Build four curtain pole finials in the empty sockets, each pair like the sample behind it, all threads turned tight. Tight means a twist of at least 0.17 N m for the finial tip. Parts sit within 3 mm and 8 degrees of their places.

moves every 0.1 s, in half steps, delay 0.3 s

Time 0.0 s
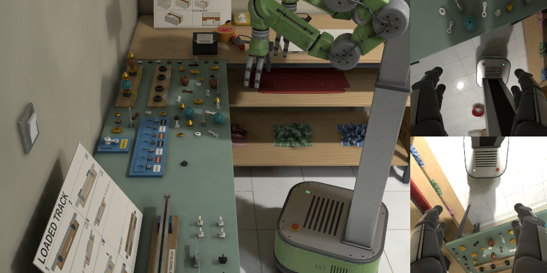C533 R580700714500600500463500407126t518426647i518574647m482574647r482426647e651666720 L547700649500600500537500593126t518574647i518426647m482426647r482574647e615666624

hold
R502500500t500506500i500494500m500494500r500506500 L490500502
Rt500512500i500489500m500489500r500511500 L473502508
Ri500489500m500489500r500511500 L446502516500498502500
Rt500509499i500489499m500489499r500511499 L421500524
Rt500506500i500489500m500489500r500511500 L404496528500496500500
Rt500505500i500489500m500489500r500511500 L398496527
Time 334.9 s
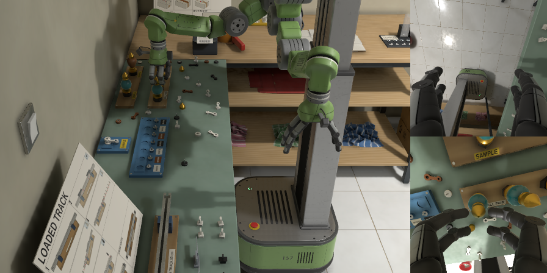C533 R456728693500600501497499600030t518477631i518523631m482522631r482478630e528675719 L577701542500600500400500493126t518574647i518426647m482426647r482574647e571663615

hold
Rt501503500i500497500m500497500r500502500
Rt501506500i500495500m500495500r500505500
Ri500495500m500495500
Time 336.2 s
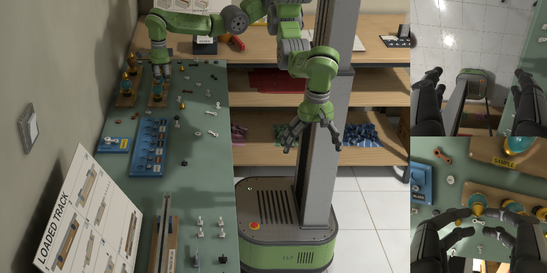C533 R456728694500600501475499597019t519482630i518516630m482513628r482487629e528674719 L577701542500600500400500493126t518574647i518426647m482426647r482574647e571663615

R496500482500624500500t500506498i500491497m500497499r500503499
R490500486500624500500m500497499r500503499
R488502490500626500500t500506497i500489496m500497499r500504499
R486502494500624500500m500497499r500503499
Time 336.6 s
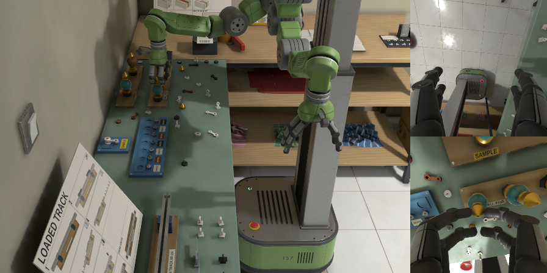C533 R456728691500600501541499591018t519483630i518516630m482509628r482490628e527676717 L577701542500600500400500493126t518574647i518426647m482426647r482574647e571663615

R484502496500624500500i500491496m500499500r500501500
R482502500498626500500t500505498i500492497m500501501r500498501
R482502506498626502500t500503498i500494498m500503502r500497501
R484502510500624500500i500495499m500504502r500496502
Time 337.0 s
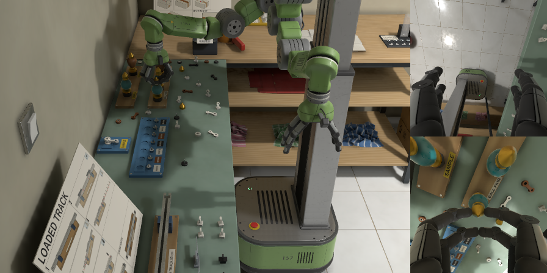C533 R453728689501600501597499525018t519483631i518516631m482507627r482493627e523677715 L577701542500600500400500493126t518574647i518426647m482426647r482574647e571663615

R486502514500624500500t500502499i500496499m500504502
R488502516500624500500r500497501
R492502520500624500500
R496502522500624500500t500503499i500495499m500500499r500500499
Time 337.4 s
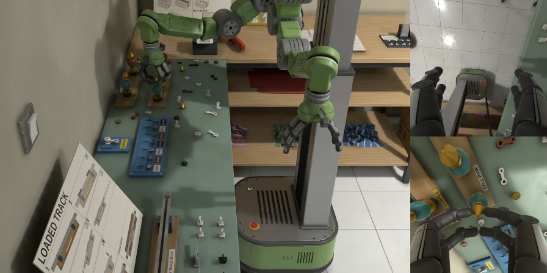C533 R449728689501600500580499440018t519483630i518516631m482510629r482490629e520677716 L577701542500600500400500493126t518574647i518426647m482426647r482574647e571663615

R500502522500624502500t500504498i500494498m500498499r500502499
R506500522500626502500t500505498i500493497m500497498r500503499
R510502522500626500500i500492496m500496498r500504498
R514502518500624500500r500503499
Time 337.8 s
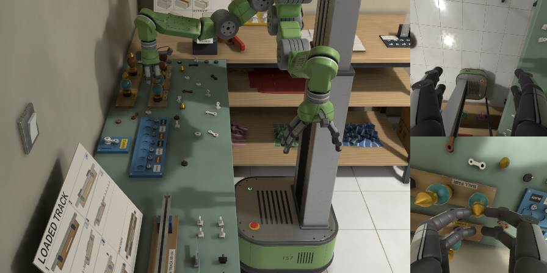C533 R447728693501600499503499400018t519482631i518516631m482511629r482488629e519679717 L577701542500600500400500493126t518574647i518426647m482426647r482574647e571663615

R516502516500624500500i500492497m500499500
R520502512500624500500i500493497r500500501
R520502508500618500500t500504498i500495498r500499500
R514502504500576500500t500501499i500498499
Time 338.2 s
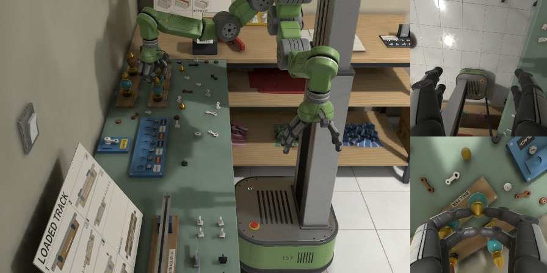C533 R449728696499600499423499436018t519482631i518516631m482508627r482492627e522682719 L577701542500600500400500493126t518574647i518426647m482426647r482574647e571663615

Rt500499500i500501500
Rt500498500i500501500m500501500r500499500
Rt500497500i500502500m500502499r500498500
R502500502500500500500t500497500i500503500m500503499r500497500
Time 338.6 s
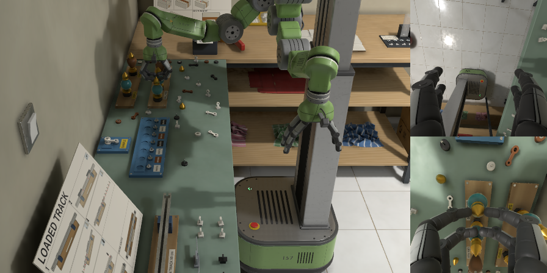C533 R451728698499600500400499497018t519483630i518516631m482508628r482491628e524683720 L577701542500600500400500493126t518574647i518426647m482426647r482574647e571663615

Rt500495500i500506500m500509500r500492500
Rt500497500i500507500m500511502r500490502
Ri500504500m500510503r500490502
R502498502i500501500m500507502r500493502
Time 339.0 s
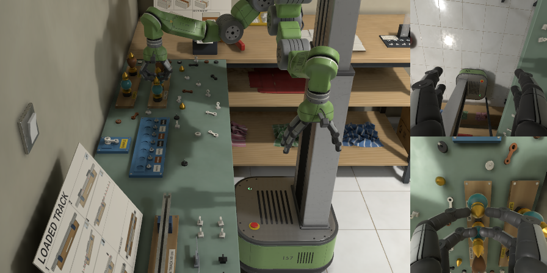C533 R451729698499600500400499498023t519479630i518519630m482510627r482489628e524684720 L577701542500600500400500493126t518574647i518426647m482426647r482574647e571663615

Rm500504502
Ri500499500r500498501
R500498502500492500500
R494498500500452500500t499501500
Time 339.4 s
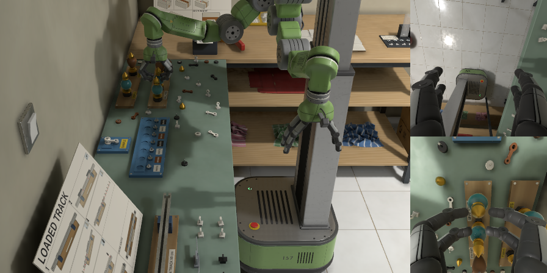C533 R451729698499600500400499498031t519477630i518523631m482521629r482479629e524684720 L577701542500600500400500493126t518574647i518426647m482426647r482574647e571663615

R488500498500408500500
R486500494500384500500
R486498490500380500500
R490498488500378500500
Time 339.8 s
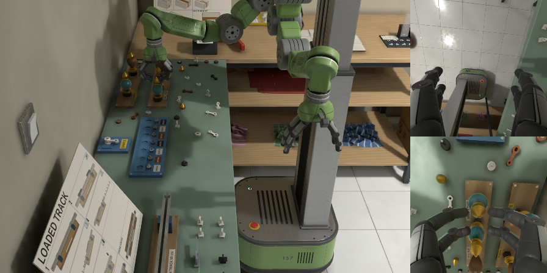C533 R450729697499600500403499475030t519477630i518523630m482522630r482478630e523682719 L577701542500600500400500493126t518574647i518426647m482426647r482574647e571663615

R494500486500380500500
R496498484498380502500
R500498484498380500500
R506500484500380500500
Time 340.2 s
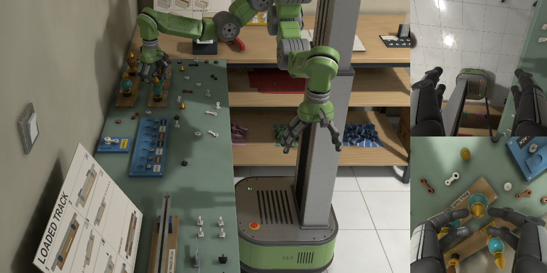C533 R448729695500600500456500410029t518478630i518523630m482522630r482478630e520679718 L577701542500600500400500493126t518574647i518426647m482426647r482574647e571663615

R508500486500380500500
R512500486500380500500
R514498488500378500500
R518500492500380500500
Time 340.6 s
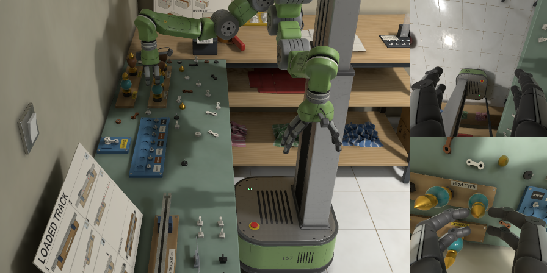C533 R448729691501600500540499408029t518478630i518523630m482522630r482478630e520678716 L577701542500600500400500493126t518574647i518426647m482426647r482574647e571663615

R518500496498388500500
R512498500498428500500
R506498502500472500500
hold
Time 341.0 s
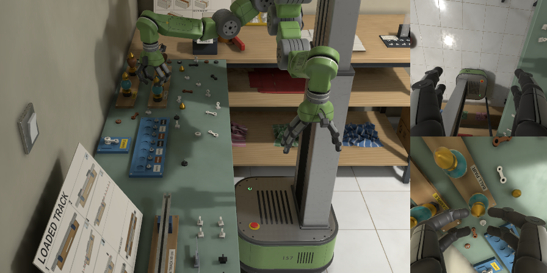C533 R450729689501600500596499471029t518478630i518523630m482522630r482478630e522677715 L577701542500600500400500493126t518574647i518426647m482426647r482574647e571663615

hold
Rt500503500i500497500m500497500r500502500
Rt500505500i500495500m500495500r500505500
hold
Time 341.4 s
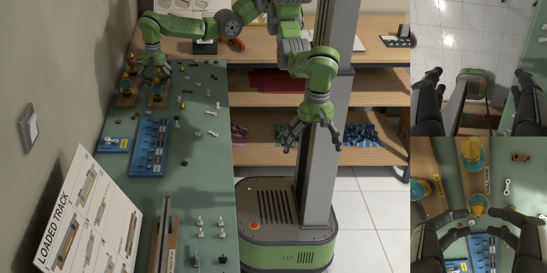C533 R451729689501600500600499493029t518478630i518523630m482522630r482478630e522677715 L577701542500600500400500493126t518574647i518426647m482426647r482574647e571663615

Rt500503500i500495500m500495500r500505500
Rt500498500i500495500m500495500r500505500
Ri500501500m500495500
Ri500501500m500495500r500505500
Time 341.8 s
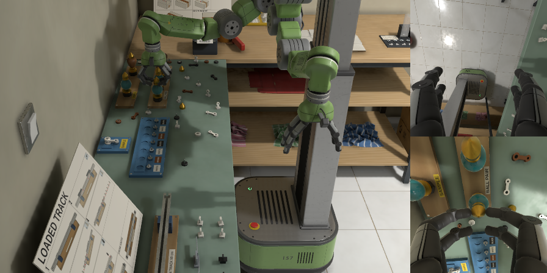C533 R451729689501600500600499493021t518482631i518519631m482517630r482482630e522677715 L577701542500600500400500493126t518574647i518426647m482426647r482574647e571663615

Rm500495500r500505500
Rm500495500
Rm500495500r500505500
Rm500495500r500505500
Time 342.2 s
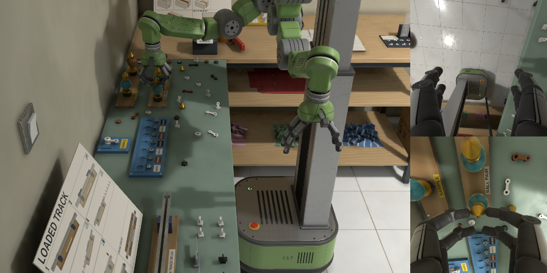C533 R451729689501600500600499493023t518480630i518519631m482512631r482488630e522677715 L577701542500600500400500493126t518574647i518426647m482426647r482574647e571663615

Rm500495500
Rt500502500i500499500m500499500r500502500
Rt500510496i500488494m500490493r500510493
Rt500518491i500477486m500480484r500520485
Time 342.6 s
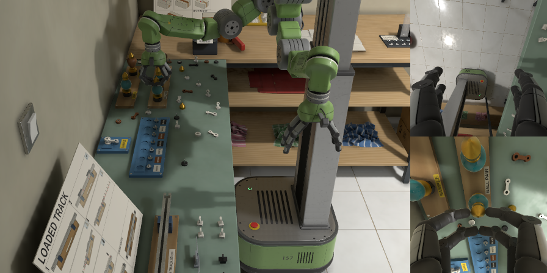C533 R451729689501600500600499493023t518480630i518519631m482506631r482492631e522677715 L577701542500600500400500493126t518574647i518426647m482426647r482574647e571663615

Rt501521487i500471479m500474476r500526477
R500498502500506500500t501519488i500472480m500475479r500525480
R496498502500540500500t500520488i500471480m500474479
R490500504500578500500r500525480
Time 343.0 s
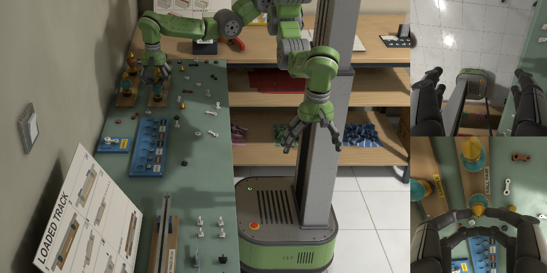C533 R451729689501600500600499493018t518484630i518517630m482505629r482494629e522677715 L577701542500600500400500493126t518574647i518426647m482426647r482574647e571663615

R488500508500598502500
R488500510500602500500
R490500512498602500500
R492500514498602500500
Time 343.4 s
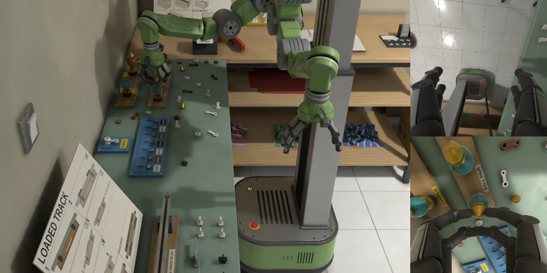C533 R449729689501600500590499457017t517484630i518517630m482504629r482494629e521677715 L577701542500600500400500493126t518574647i518426647m482426647r482574647e571663615

R496500516500602502500
R498500516500600500500
R500500516500594500500
R502500516500588500500
